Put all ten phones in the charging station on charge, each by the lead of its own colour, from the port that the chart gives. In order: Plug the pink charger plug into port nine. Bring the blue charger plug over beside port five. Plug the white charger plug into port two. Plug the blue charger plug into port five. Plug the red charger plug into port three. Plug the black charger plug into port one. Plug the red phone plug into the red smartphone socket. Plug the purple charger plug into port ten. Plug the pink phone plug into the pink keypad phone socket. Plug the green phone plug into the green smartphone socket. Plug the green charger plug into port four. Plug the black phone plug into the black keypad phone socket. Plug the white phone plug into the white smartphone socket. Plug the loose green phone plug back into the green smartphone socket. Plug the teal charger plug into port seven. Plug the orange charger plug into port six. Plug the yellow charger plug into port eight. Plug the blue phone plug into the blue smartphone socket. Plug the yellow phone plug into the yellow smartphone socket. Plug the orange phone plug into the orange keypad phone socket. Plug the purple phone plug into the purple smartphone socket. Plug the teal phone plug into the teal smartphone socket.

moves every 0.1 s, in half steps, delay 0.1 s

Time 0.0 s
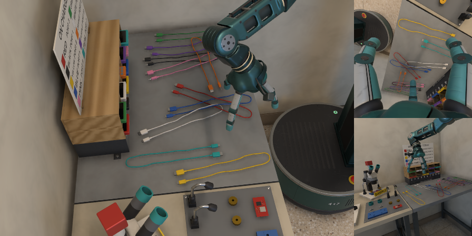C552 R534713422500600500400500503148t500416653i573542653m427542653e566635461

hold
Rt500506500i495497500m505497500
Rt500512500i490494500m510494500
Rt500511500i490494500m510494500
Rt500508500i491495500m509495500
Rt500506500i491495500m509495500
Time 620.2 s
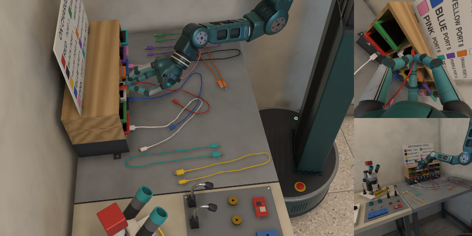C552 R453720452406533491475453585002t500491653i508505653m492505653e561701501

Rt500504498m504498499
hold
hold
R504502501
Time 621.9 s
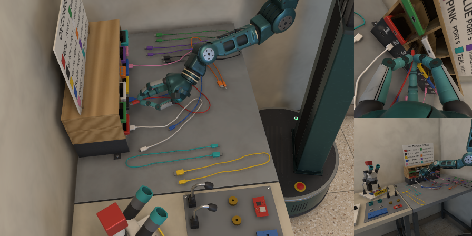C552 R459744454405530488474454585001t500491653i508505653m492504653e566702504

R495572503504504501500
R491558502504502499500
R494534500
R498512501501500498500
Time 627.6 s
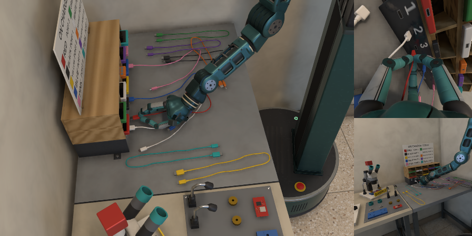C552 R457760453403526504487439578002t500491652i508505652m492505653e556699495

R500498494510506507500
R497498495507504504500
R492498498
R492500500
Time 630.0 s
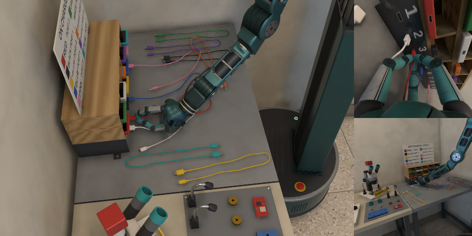C552 R454760452403522509492434575002t500491653i508505654m492504653e552697491

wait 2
R494500500
R492500500
R490500499
R488500499
R486500498t500501500i499499499m501500499
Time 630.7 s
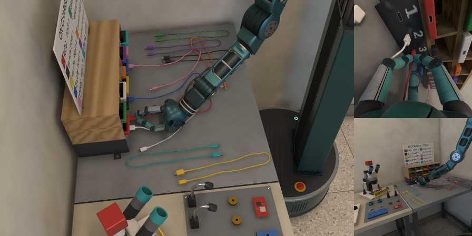C552 R454760452403522509492434575001t500491653i508505653m492504653e552697491

Ri499499498
R488498499t500502499m501499498
Rt500503499i498499498m502499498
Ri497498498m503498498
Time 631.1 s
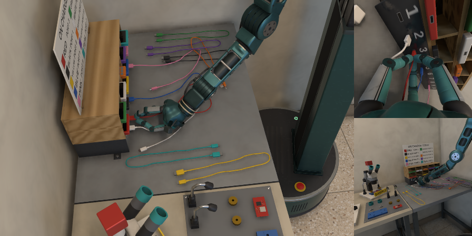C552 R453760451403522509492434575002t500491653i508505652m492505652e551696490

Rt500503499i496497499m504498499
R490498499499500502500
hold
hold
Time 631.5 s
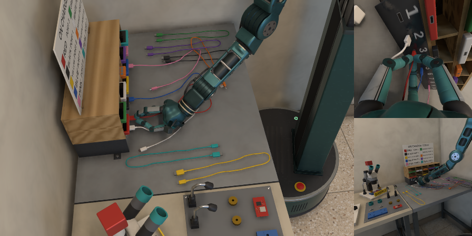C552 R453760451403521509492434575001t500491653i508505652m492505653e551696490

Rt500501499i499499500m501499500
Ri498499500m502499500
Rt500502499
R487496501t500503499i497498499m503498499
R485496500t500504499i496498499m504498499
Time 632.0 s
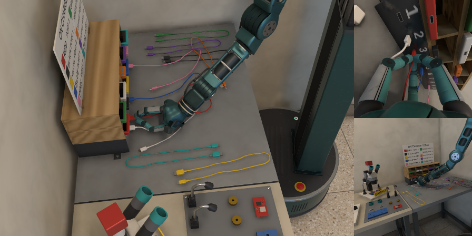C552 R453760451403521509492434575002t500491653i508505653m492505653e551696490

R484496500
hold
R482496499
R480498498
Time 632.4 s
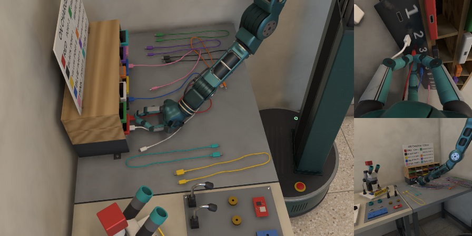C552 R453760452403521509492434575001t500491653i508505653m492505653e550696490

R480496498
R482496499
R484494498
hold
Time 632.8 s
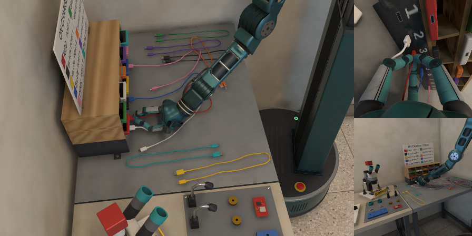C552 R452760452403522509492434575001t500491653i508504653m492505654e549696489

hold
hold
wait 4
R488494497t500500499i500500499m500500499
R494496498t500493499i506503499m495503498
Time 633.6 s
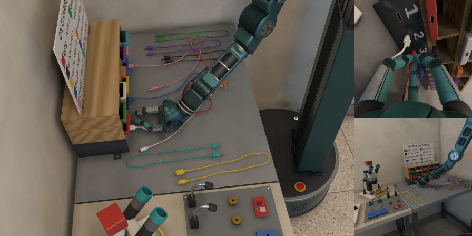C552 R452760452403522509492434575001t500491653i508504653m492505654e549696489

R498496499t500486499i512507499m489506498
R502498499t500484499i514508499m486508498
R506500500t500487499i508504500m492505500
R508500500t500492500i502501501m498501501
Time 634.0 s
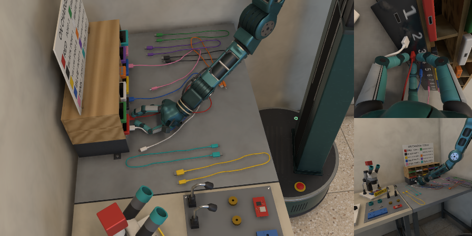C552 R452760451403521509493434575028t500477651i519511652m481511651e550696490

R516498502
R524498503
R532492503t500501501
R536486504t500502501
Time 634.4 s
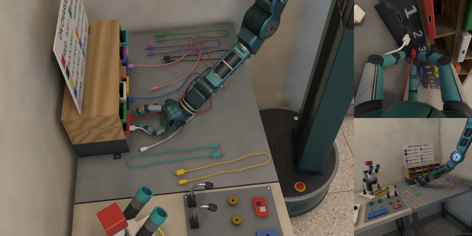C552 R456759452403521509492434575032t500472651i519511653m481511652e556699493

R524490505t500505501
R508496502t500505501
Rt500504500
hold
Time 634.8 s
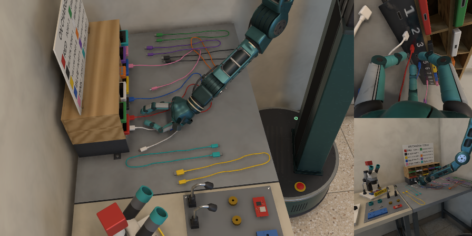C552 R460758452403521509493434575028t500477653i519511653m481511652e560700495

R500500500
hold
hold
hold
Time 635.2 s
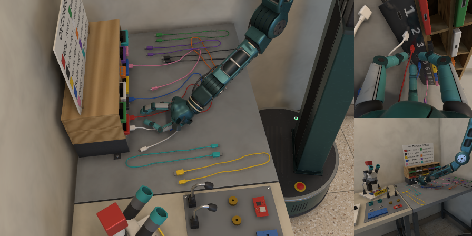C552 R460758452403521509493434575027t500478652i519511653m481511652e560700495

hold
hold
hold
R509478513500502500500t500505500i495497500m504498500
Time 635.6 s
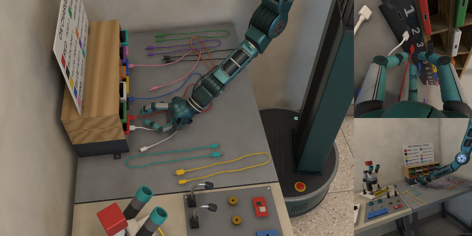C552 R460758452403521509493434575027t500478652i519511653m481511652e560700495

R519460530501504498500
R525464559504510493500t500505500i495497500m504498500
R524478586508514488500t500504500i497498500m504498500
R520490599512516479500t500504498i494496497m505497498
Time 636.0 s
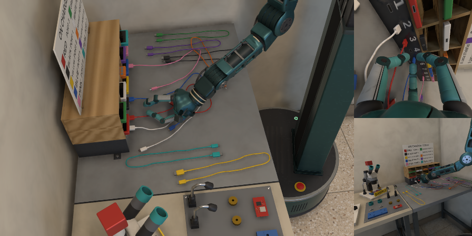C552 R465751464405526515494433574016t500484652i514508653m485508652e570703504

R519498601513516470500t500501500i499499500m501499500
R517502600510516463500m500500501
R515502602508514458500
R515502602504510455500
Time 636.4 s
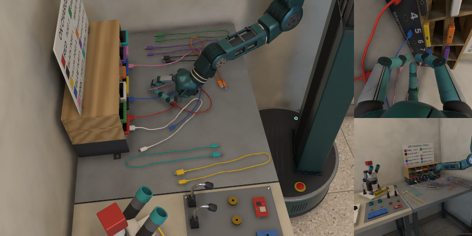C552 R469752486416548527483430570013t500485652i512507653m487508653e574703508

R516502604498506454500
R514502604490504454500
R514502606486502454500
R514502606481500455500
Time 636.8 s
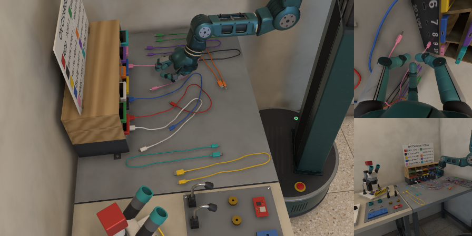C552 R473753507437574524463444574013t500485652i512507653m487508653e569703509

R516504606477498458500
R514506606472500461500
R512508603471502463500
R511514586475504470500
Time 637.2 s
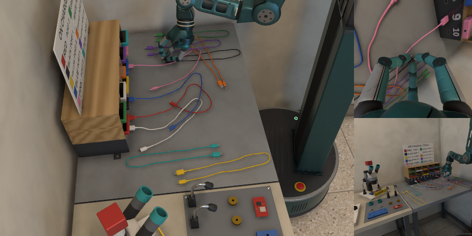C552 R477754526457590509450468581013t500485652i512507653m487508653e554699518

R509520563481504478500
R507514533489502487500
hold
hold
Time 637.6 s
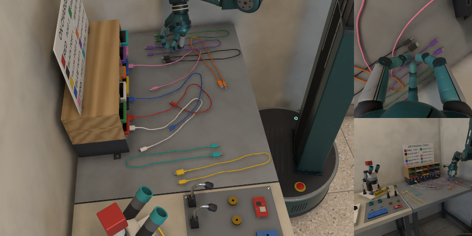C552 R479757536470595498448485584013t500485652i512507653m487508653e547696525

R500500500
Ri505503499
hold
hold
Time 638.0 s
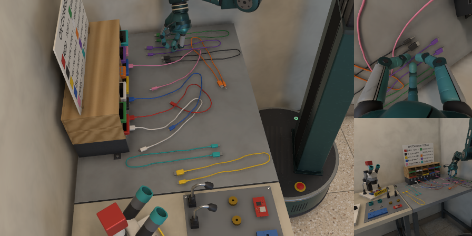C552 R479757536470595499448485584014t500485652i514508652m487508653e547696525

Ri505503500
Ri506504500
Ri506504500
Ri507504501
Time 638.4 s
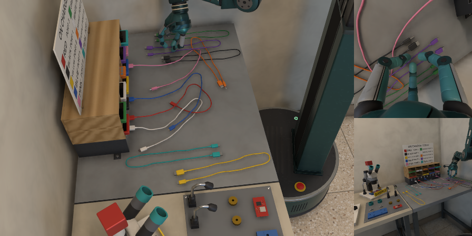C552 R479757536470595499448485584019t500485652i521512652m487508653e547696525

hold
hold
hold
R494512492503498490500
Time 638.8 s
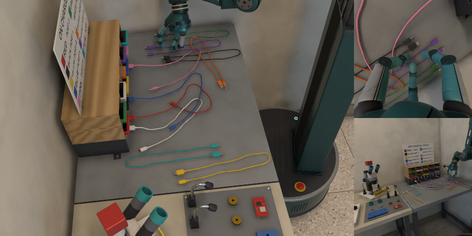C552 R479757536470595499448485584024t500485653i526515653m487508653e547696525

R490524485505496481500
R485530481508496477500
R486530484508496479500
R491526489504498478500
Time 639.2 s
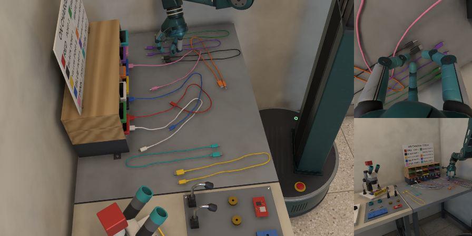C552 R477762534482598502445488582024t500485653i526515653m487508653e537691525

R495520496502500478500
R500514500
R502508501
R504508501501500498500i501501500
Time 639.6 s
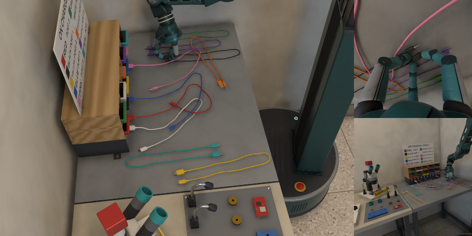C552 R476766533493600504443493582024t500485652i527515652m487508653e529686526

R504510501
hold
hold
hold
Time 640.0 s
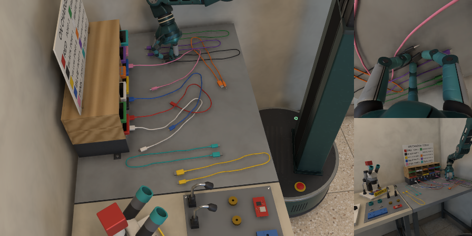C552 R476766533494600504443493582024t500485652i527516651m487508653e529686526

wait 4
Rt500507500m505497500
Rt500506501
Rt500507500m506497499
R502508501t500507500m506496498
Rt500509498m507496497
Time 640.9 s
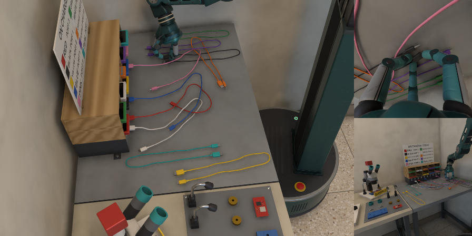C552 R477766533494600504443493582020t500490654i528516652m489506654e529685526

Rt500509497m508495497
Rt500509494i501500500m509495495
Rt500505495m510494494
Rt500502496
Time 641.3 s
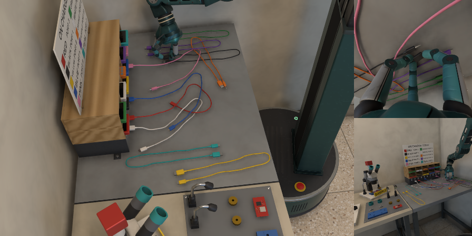C552 R477766533494600504443494582018t500492653i529517651m491505654e529686526

hold
hold
Rt500502500m502499499
Rt500505501
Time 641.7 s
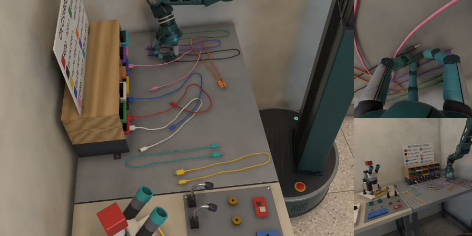C552 R477766533494600504443493582020t500490652i530518652m492505653e529685526

R500500500499500502500t500507500
R502492501500500508500t500507499i500500499
R501482502498500516500i501501500
R504476501498500520500t500506496
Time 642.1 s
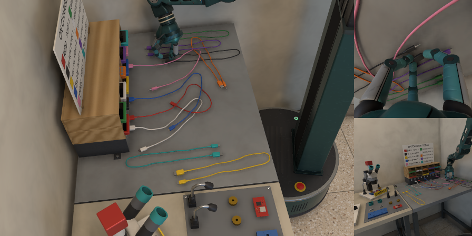C552 R477765533491600504443492582019t500493654i530517652m490506654e534689525

R504482499500500515500
R502492499
hold
hold
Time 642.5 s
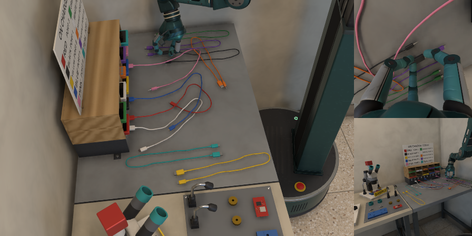C552 R477762533482598503444487582019t500494652i531518652m489506654e538692524

hold
hold
Rt500496500i495497501
Rt500493501m503498499
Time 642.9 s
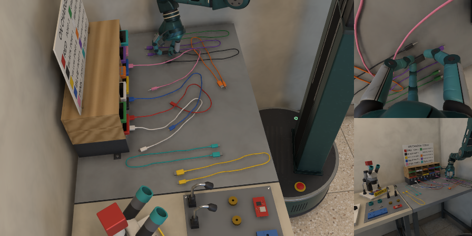C552 R477762533483598503444487582019t500494652i531518652m489506654e538692524

Rt500492501i495497501
Rt500495501i495497501
Rt500502500i495497501
Rt500505500i495497501
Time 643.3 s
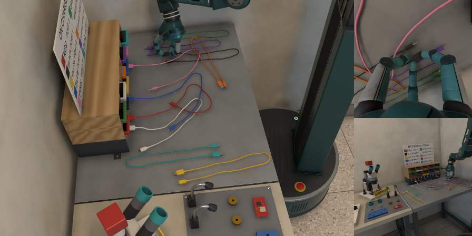C552 R477762533483598503444487582018t500486653i525514654m492505653e538692524

Rt500505499i495497501
Rt500506499
Rt500508497i495497501
Rt500510496i494496500
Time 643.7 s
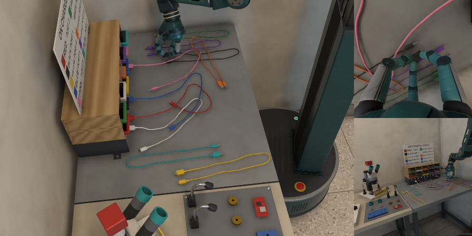C552 R477762533483598503444487582014t500490654i522513656m490506654e538692524

Rt500510494
Rt500509494m503498499
R501496502499500502500t500508494
R502482515500502506500
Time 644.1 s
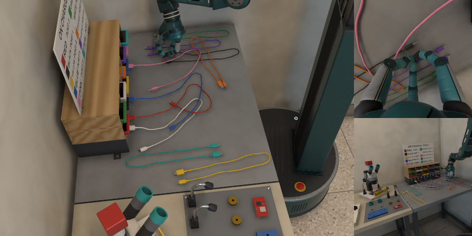C552 R477762533482598503444487582011t500496650i521512657m489507655e539692524

R504464530501506513500t500492505
R506448537498514522500t500490506m504498499
R507434535495520532500t500489505m502499499
R506426524495520534500t500498501
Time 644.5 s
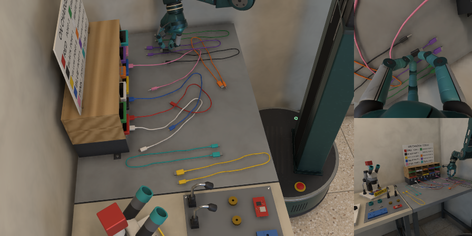C552 R477751540467594504454481587011t500487655i517510656m492505654e548696525

R502424515495516532500t500503498
R498440506495510524500t500505498
R498468501499506512500
hold
